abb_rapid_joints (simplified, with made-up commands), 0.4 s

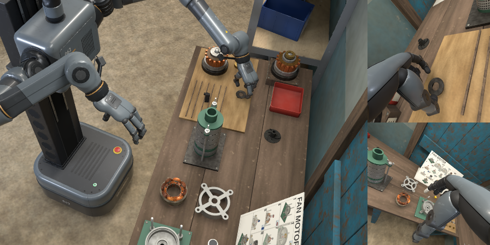R joints 40 102 -1 128 97 -85 48, 479 -288 1184, 0 0 -100, 100 0 0, 96, tips 17 -13 122, 29 106 123, 6 107 125, -18 107 121. L joints 84 64 -102 75 118 -30 -17, 708 308 845, -1 0 -100, -86 52 1, 34, tips 17 -12 114, 27 -82 117, 6 -44 75, -13 -41 66. Torso joints 590. Base. Camera 877 -877 2143, -20 56 -80, 91 41 5
T_ROB_R: MoveAbsJ [39.8,102.1,-1.0,127.7,97.1,-85.1,48.1], v10, fine, tool0;
T_ROB_R: g_MoveTo 96.0;
T_ROB_R: Set_thumb [16.8,-12.7,121.9];
T_ROB_R: Set_index [29.1,106.0,123.5];
T_ROB_R: Set_middle [5.6,107.0,124.6];
T_ROB_R: Set_ring [-18.0,106.8,121.1];
T_ROB_L: MoveAbsJ [84.5,64.4,-102.2,74.7,118.2,-30.4,-16.9], v10, fine, tool0;
T_ROB_L: g_MoveTo 34.4;
T_ROB_L: Set_thumb [17.3,-12.0,114.1];
T_ROB_L: Set_index [27.0,-82.0,117.0];
T_ROB_L: Set_middle [5.6,-43.7,75.2];
T_ROB_L: Set_ring [-13.2,-40.8,66.4];
Set_torso [589.7];
Set_base [0.0,0.0,0.0];

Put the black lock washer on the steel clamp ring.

T_ROB_R: MoveAbsJ [40.0,102.1,-1.2,127.7,97.1,-85.2,48.1], v10, fine, tool0;
T_ROB_L: MoveAbsJ [82.7,63.4,-101.7,73.6,117.8,-29.1,-17.5], v40, fine, tool0;
T_ROB_L: g_MoveTo 33.0;
T_ROB_L: Set_thumb [17.2,-13.6,113.1];
T_ROB_L: Set_index [26.9,-79.4,114.8];
T_ROB_L: Set_middle [5.6,-43.7,74.0];
T_ROB_L: Set_ring [-13.1,-40.4,66.1];
